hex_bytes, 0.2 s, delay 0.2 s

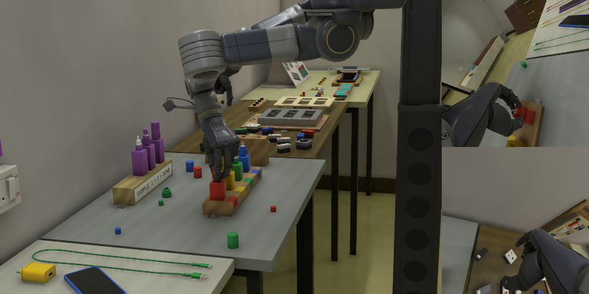R -19 405 2116, -1 100 0, -69 0 72, 47, tips 15 4 124, 15 89 125, 6 43 74, -10 40 66, -22 39 60. L -28 475 1519, -1 100 2, -47 -2 88, 18, tips 14 -29 124, 24 -62 125, 6 -62 125, -10 -43 56, -22 -42 51. Base. Camera 576, -1 26 97, 100 4 0

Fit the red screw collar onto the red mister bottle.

80080080080080080083E8008008008008008008008008008008008008008008008057FC7FE7FE7F65DCC877F985780E8087C180A8007D5807800800800800800800800800800
